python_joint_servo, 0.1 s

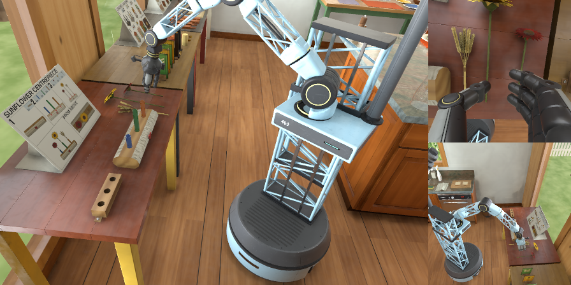R joints 73 48 -2 83 4 36 63, 292 -802 105, 8 -20 -98, -78 -63 7, 36, tips 0 -31 176, 30 28 178, 0 28 178, -30 29 178. Torso joints 503. Base. Camera 1142 337 881, -61 -48 -63, -66 75 7
arm.servo_j([1.277, 0.834, -0.031, 1.455, 0.076, 0.636, 1.102])
arm.gripper.move(0.036)
arm.move_thumb(0.000, -0.031, 0.176)
arm.move_index(0.030, 0.028, 0.178)
arm.move_middle(0.000, 0.028, 0.178)
arm.move_ring(-0.030, 0.029, 0.178)
torso.move(0.503)
base.move(0.000, 0.000, 0.000)

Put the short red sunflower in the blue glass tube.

arm.servo_j([1.243, 0.958, -0.104, 1.215, 0.045, 0.835, 1.157])
arm.move_index(0.030, 0.028, 0.179)
